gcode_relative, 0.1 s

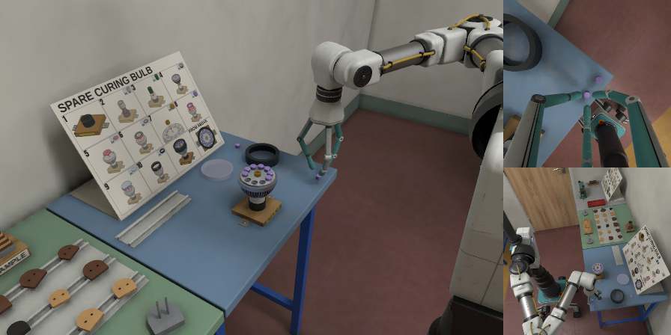R 425 -299 38, -1 0 -100, -99 -12 1, 25, tips 0 -19 199, 16 9 200, -17 10 199. Base. Camera 100 528 644, 45 -69 -57, -83 -55 0

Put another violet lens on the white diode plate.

G91 G1 X0.3 Y-0.3 Z-6.5 A0.0 B0.0 C0.0 S25.0
